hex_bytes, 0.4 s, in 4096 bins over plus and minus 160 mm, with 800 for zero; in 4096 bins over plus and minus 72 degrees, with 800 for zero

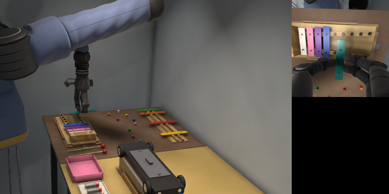R -265 644 1724, 3 100 -6, -36 6 93, 15, tips 0 -20 160, 15 17 161, -15 17 161. Base. Camera 719, 2 31 95, 100 -6 0

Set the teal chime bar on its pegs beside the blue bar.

84082083580380E800FFB800800800800800800800800800800800800
